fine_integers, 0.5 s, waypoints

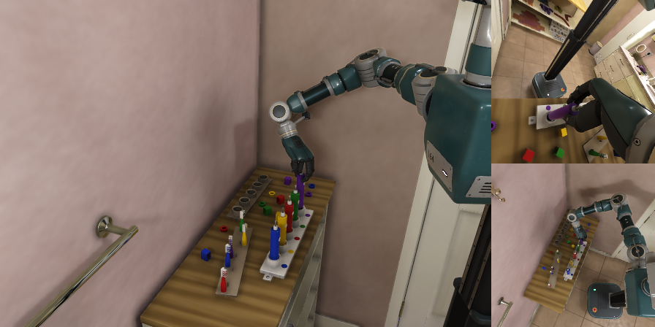R 331 -430 1024, -1 0 -100, -60 80 0, 19, tips 15 28 124, 24 61 125, 6 62 125, -10 43 56, -22 42 51. Base. Camera 489 792 1703, 2 -89 -46, -100 -3 1
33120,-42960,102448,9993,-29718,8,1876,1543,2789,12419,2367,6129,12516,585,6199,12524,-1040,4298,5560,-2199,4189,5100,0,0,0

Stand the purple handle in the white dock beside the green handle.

33031,-42968,100593,10048,-29862,185,399,1718,4852,11804,2212,5187,12253,589,5182,12108,-1063,4332,5535,-2135,4110,5131,-4,-12,1
